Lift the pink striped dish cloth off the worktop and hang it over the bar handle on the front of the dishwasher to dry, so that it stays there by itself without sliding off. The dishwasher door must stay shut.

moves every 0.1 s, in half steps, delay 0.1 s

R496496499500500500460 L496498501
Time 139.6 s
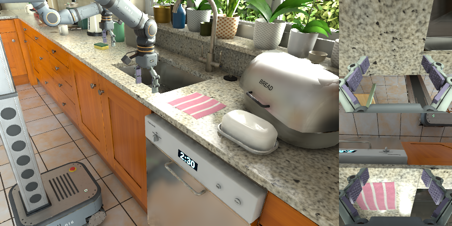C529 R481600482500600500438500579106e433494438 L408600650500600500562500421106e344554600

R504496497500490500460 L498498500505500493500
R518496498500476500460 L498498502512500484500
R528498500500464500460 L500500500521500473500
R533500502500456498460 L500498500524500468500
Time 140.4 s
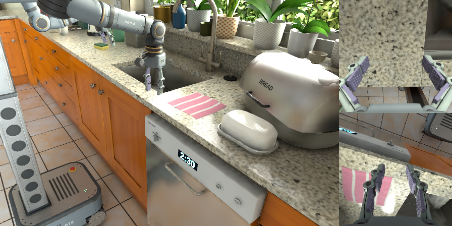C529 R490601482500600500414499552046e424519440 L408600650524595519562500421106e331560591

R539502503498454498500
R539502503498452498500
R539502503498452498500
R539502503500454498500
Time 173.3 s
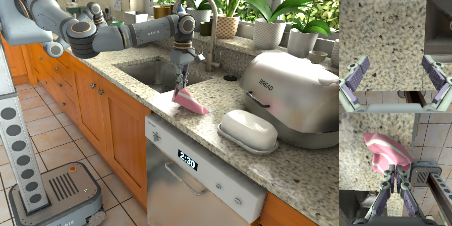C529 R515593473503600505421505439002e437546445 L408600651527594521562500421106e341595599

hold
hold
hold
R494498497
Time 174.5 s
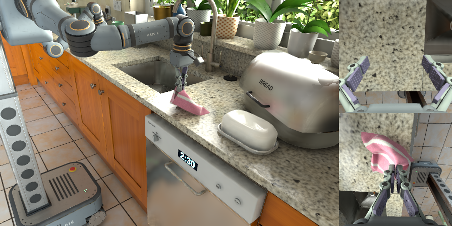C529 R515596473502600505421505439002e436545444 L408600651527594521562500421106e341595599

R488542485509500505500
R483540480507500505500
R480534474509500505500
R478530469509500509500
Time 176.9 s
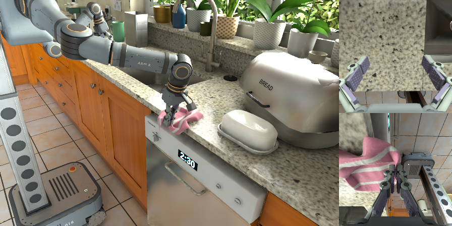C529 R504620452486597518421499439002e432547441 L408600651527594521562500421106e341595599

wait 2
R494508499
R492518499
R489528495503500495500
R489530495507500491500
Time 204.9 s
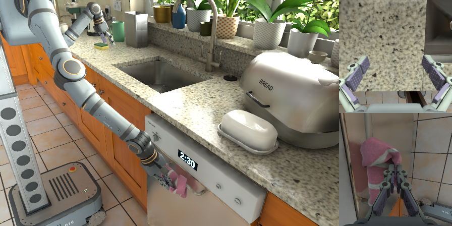C529 R504678430545589504428539443002e419576450 L408600651527594521562500421106e341595599

hold
hold
R496496499500500500528
R494496497
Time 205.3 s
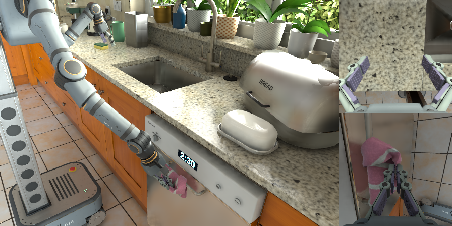C529 R505678430545589504428539443002e419576450 L408600651527594521562500421106e341595599

R491496495
R489496495
R489496495
R489494493
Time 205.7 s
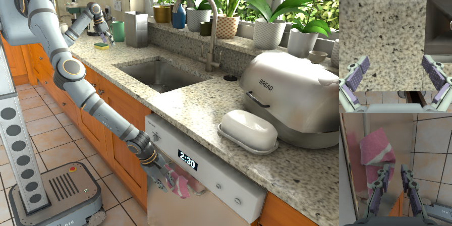C529 R504678429545589504427539443030e419576449 L408600651527594521562500421106e341595599

R486476488
R480454485
R471434478499500504500
R460426473497498508500
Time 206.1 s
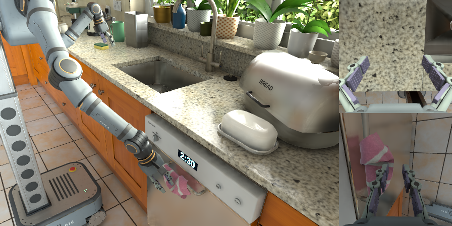C529 R502674427545589504427539443030e415570441 L408600651527594521562500421106e341595599

R449424465498498516500
R440426458503496522500
R440434458509492525500
R449444463513490524500
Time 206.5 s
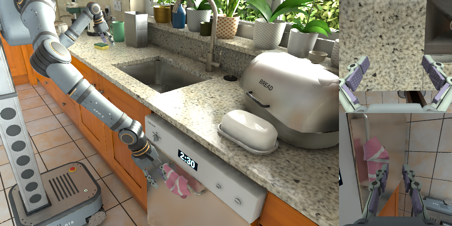C529 R494662420537593504425532442030e417550431 L408600651527594521562500421106e341595599

R468460476512492516500
hold
R493486495
R496492499502500500500
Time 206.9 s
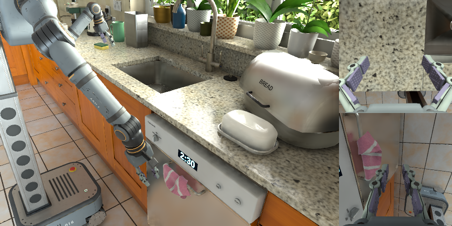C529 R489657417528595511425529441030e420543431 L408600651527594521562500421106e341595599

hold
hold
hold
hold
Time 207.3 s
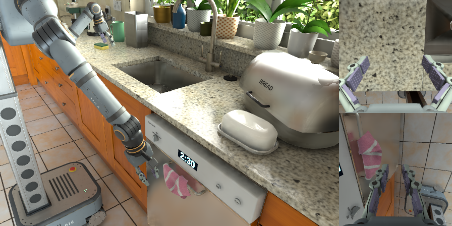C529 R489657416529595511425529441030e421543431 L408600651527594521562500421106e341595599

hold
hold
hold
hold
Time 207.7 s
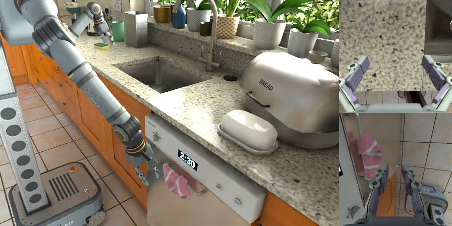C529 R489657416529595511425529441030e421543431 L408600651527594521562500421106e341595599

hold
hold
hold
hold
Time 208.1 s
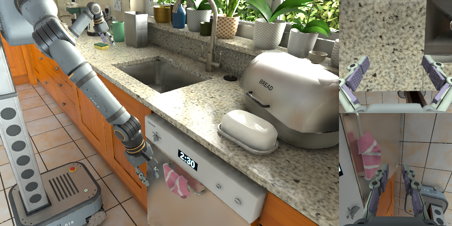C529 R489657416529595511425529441030e421543431 L408600651527594521562500421106e341595599

hold
hold
hold
hold
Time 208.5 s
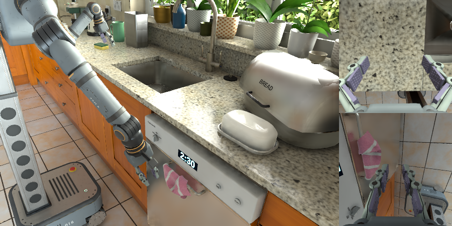C529 R489657416529595511425529441030e421543431 L408600651527594521562500421106e341595599

hold
hold
hold
hold
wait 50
done
